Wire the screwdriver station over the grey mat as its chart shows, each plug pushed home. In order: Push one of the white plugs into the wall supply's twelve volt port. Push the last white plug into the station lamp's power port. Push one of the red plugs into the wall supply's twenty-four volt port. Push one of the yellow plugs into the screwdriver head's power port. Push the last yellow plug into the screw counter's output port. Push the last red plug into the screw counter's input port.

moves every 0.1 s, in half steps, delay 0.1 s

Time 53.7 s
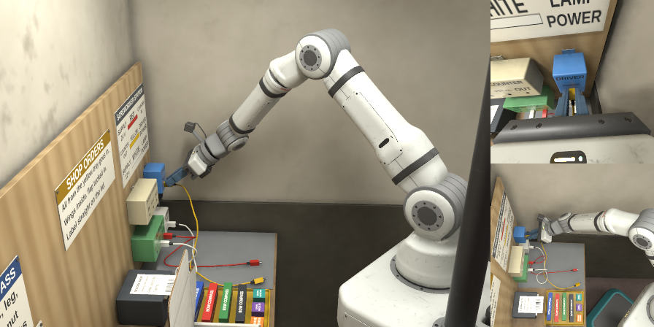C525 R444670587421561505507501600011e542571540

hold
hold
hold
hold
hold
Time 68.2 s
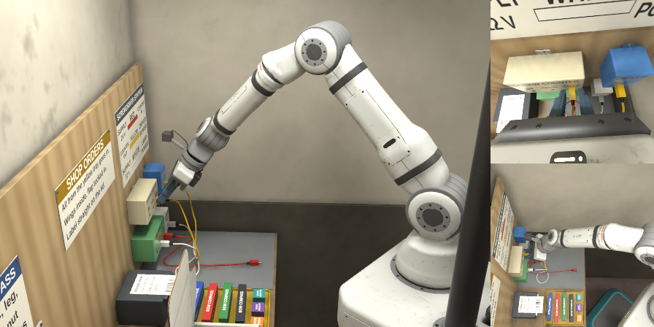C525 R442670563437578504506499600030e540564526

hold
hold
hold
R510484498500500500504
R525470499500502500500
R549468495498516499500
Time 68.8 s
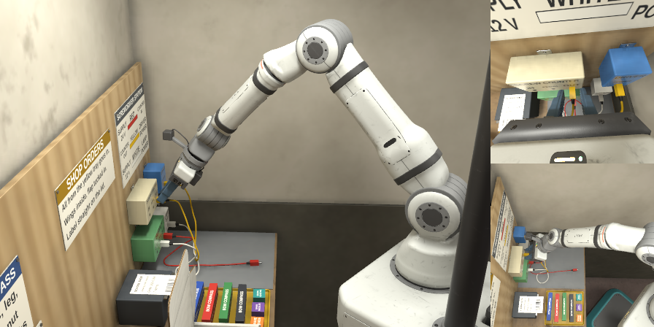C525 R444667563437578504506499600031e543562524

R568482493498532499500
R571496492499544497500
R566510492502550496500
R555516493504550497500
R549518495506550501500
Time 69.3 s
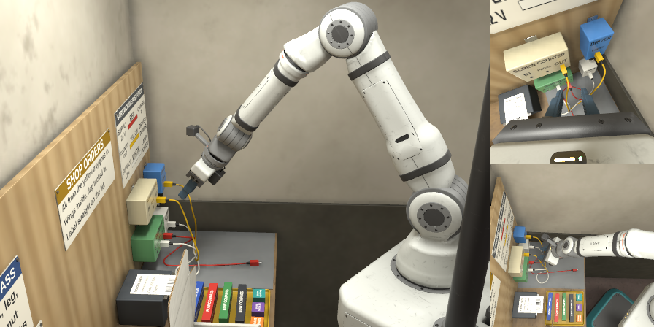C525 R461666561445579528544499590034e551553516

R544516497510550503500
R538516496510550503500
R533516496509552500500
R531516495507552499500
R531516495505552498500
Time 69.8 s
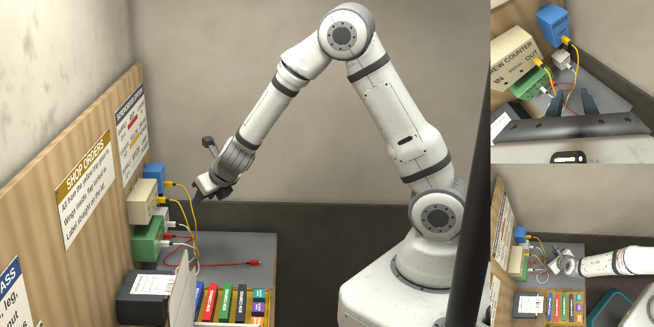C525 R471670560464575556581495559034e547554509

R529514496505552498500
R526514497504552500500
R526514497503550499500
R524514496502550501500
R524514496501552503500
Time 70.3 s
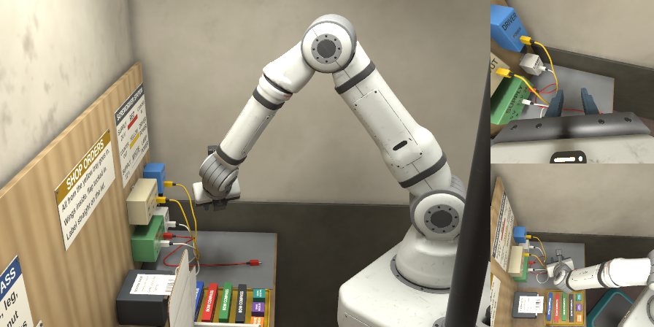C525 R479674559495573568599493514034e538559506

R522516495501552503500
R521516497501550503500
R520516496500550504500
R521516497500552504500
R522518495501552503500
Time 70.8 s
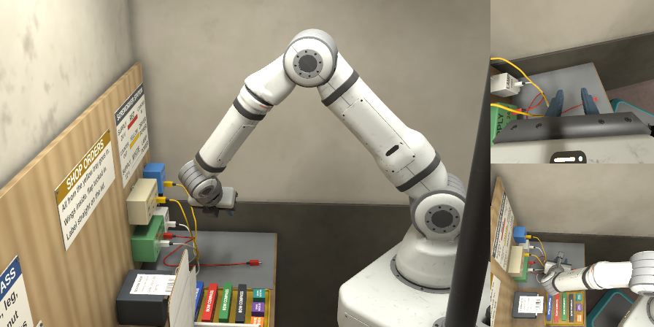C525 R485679558525573563594497466034e530567507

R521518494503550504500
R519518494503550504500
R521520494501552503500
R522526495502552501500
R522528495503550499500
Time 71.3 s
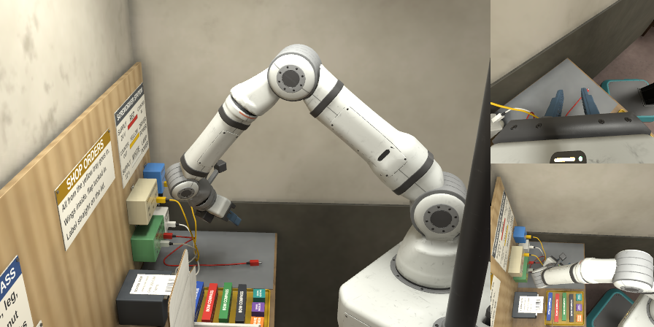C525 R490685557551573546567500426034e523575513

R521532493503550499500
R523536494502550496500
R523542494502548492500
R521546494502544492500
R518540495503530495500
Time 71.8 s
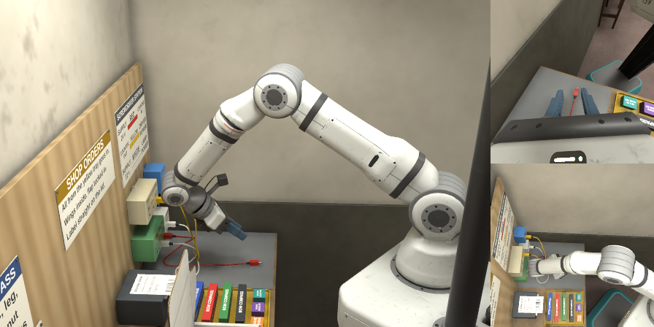C525 R496695555569570520528500404034e517588521

R514528498502518496500
R507514499
R502506501500502500500
hold
hold
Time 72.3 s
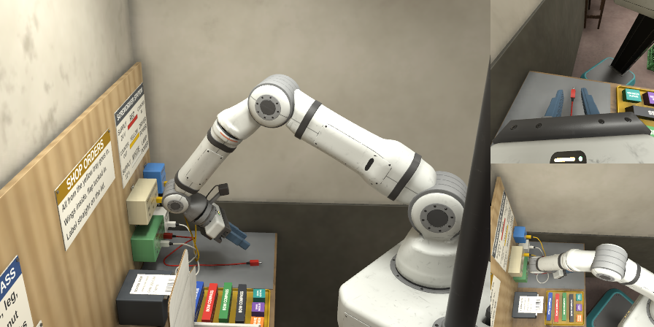C525 R498700555572568515520501402034e515592524

hold
R514512503500500500492
R526526506
R526542506498502499500
R518550504
R512550503
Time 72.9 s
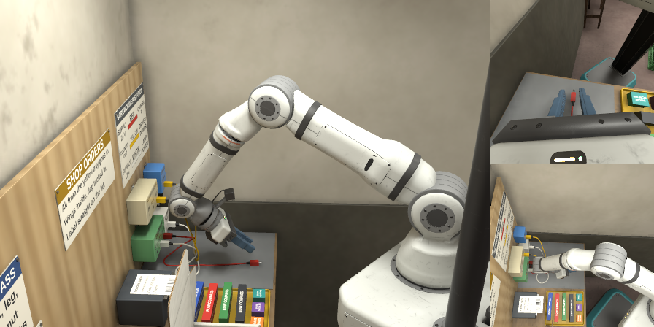C525 R502706556572568513519500402026e514596526

R508544502
R506534501
R502522501
R500510500
hold
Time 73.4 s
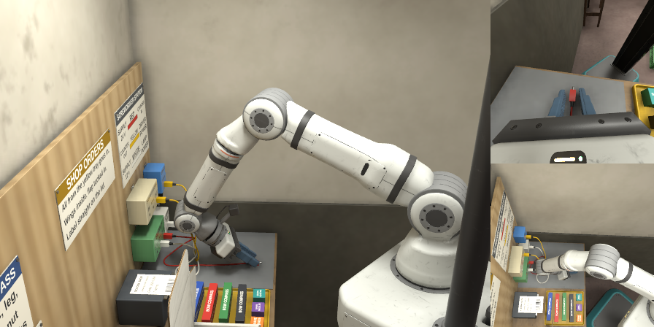C525 R504716556572568513519500402026e512601528

R500500500
hold
R500500500500500500474
hold
hold
hold
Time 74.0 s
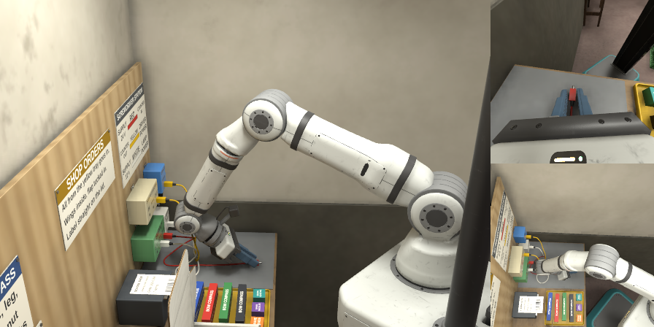C525 R504716556572568514519500402012e512601528

hold
hold
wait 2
R495472497498494504500
R488444497494486508500
R481432493488472514500
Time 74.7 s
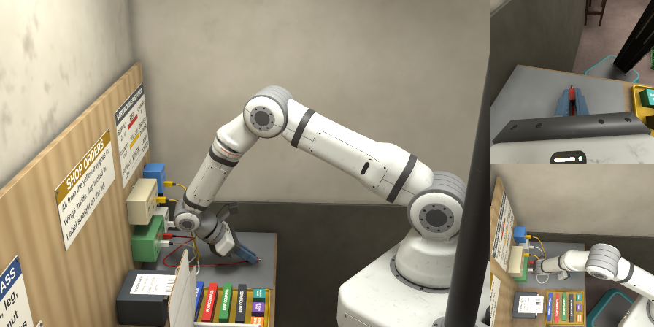C525 R503710556569570516524498403011e514595526

R475438492485462517500
R472446493485456517500
R473454496485454517500
R476462495483452516500
R478466494484452514500
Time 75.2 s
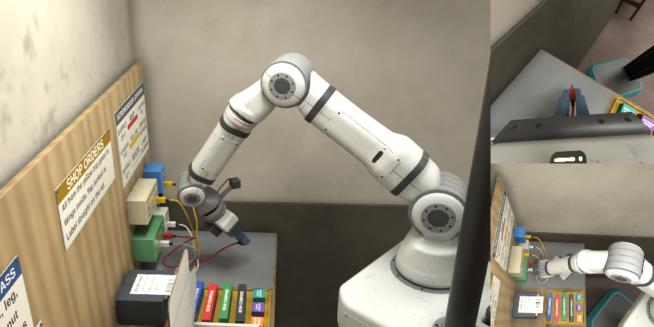C525 R496696554548583529561492421011e524576518

R478470494487452514500
R478472496488452512500
R478476494489450513500
R478478494489450513500
R480476495492450512500
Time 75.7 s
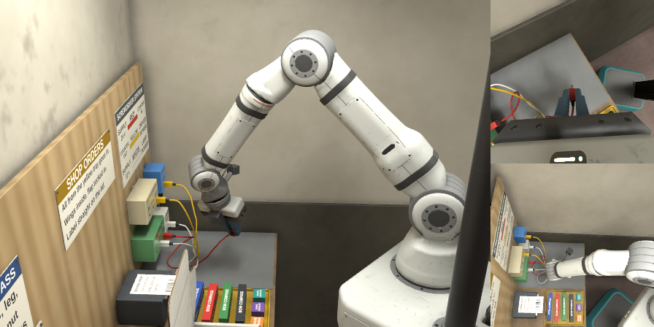C525 R490689553522591535591494459011e534565513

R480478495493450510500
R478478494495450511500
R478480494497450512500
R478480494497450512500
R478480494499448511500
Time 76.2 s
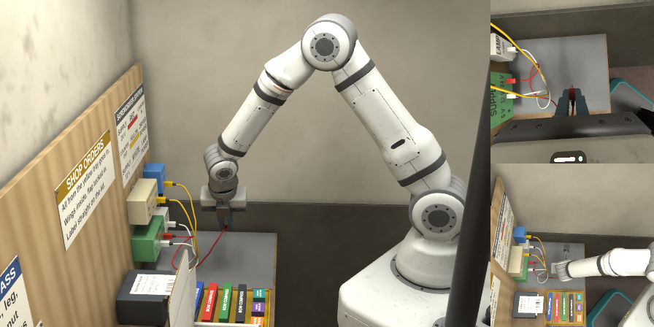C525 R484684551496593536600503505011e543557511

R478480496501448512500
R477480493501450512500
R477480493503450513500
R475482492505450512500
R472480493507450512500
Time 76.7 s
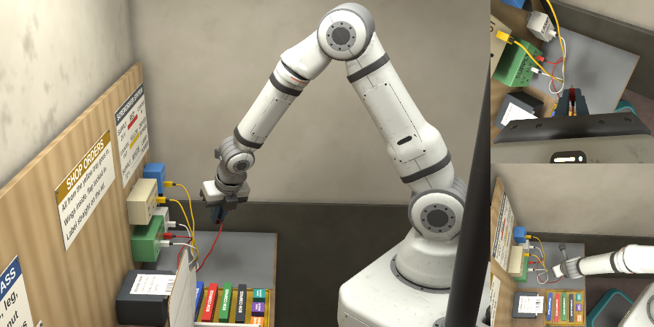C525 R477678549470590530585512551011e550553511

R472480493507450512500
R469480491508452515500
R468482489512452517500
R464482487514452516500
R459480489516454517500
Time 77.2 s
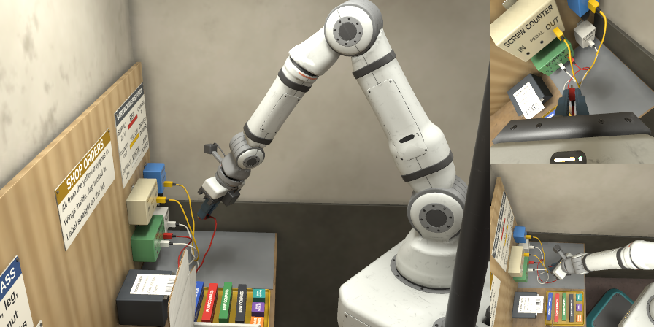C525 R469673547447582519551514585011e552552512

R453482488518456518500
R446484487520456519500
R435490486519458520500
R431496486517462520500
R442500491512474512500
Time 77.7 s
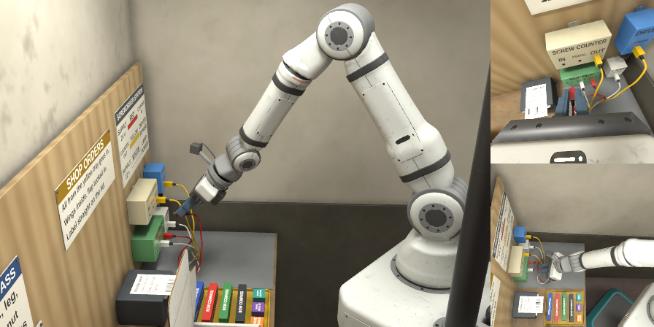C525 R453670543428569507513502599011e547556515

R460504496506488505500
R479502498
hold
R499500502
R500500500
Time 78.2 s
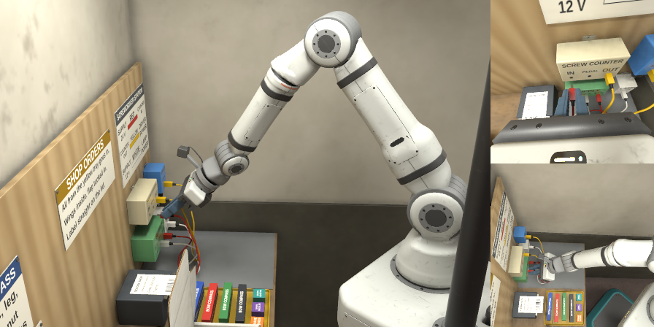C525 R447670543426567505507500600011e543558516

hold
hold
hold
R493500501499498502500
R487500500
R484500501
